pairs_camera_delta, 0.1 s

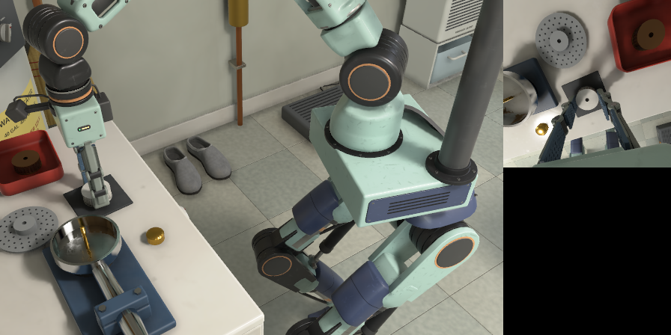R -265 30 947, 0 76 65, -47 -58 67, 47. Base. Camera 678, 0 -75 -66

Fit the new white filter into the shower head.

position x=+1 y=-14 z=-22 rotation rx=+0.0 ry=-0.8 rz=-0.7 grip=-5 | base forward=+0 left=+0 turn_left=+0.0
